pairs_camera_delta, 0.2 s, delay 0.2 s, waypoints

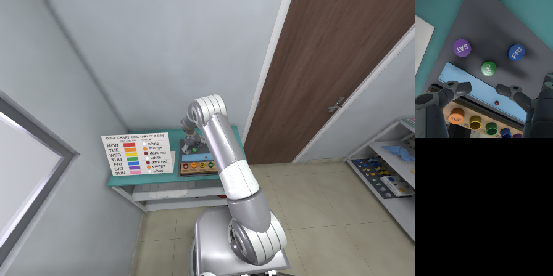R -101 87 1058, 5 63 77, 82 -46 33, 46, tips 0 -36 158, 30 125 157, 0 33 160, -30 124 157. Base. Camera 921, 0 -65 -76

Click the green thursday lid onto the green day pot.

position x=-2 y=-10 z=+29 rotation rx=+0.5 ry=+3.2 rz=+4.3 grip=-1 thumb thumb_x=+0 thumb_y=+0 thumb_z=+1 index index_x=+0 index_y=-1 index_z=+1 middle middle_x=+0 middle_y=+0 middle_z=+0 ring ring_x=+0 ring_y=+0 ring_z=+0 | base forward=+0 left=+0 turn_left=+0.0
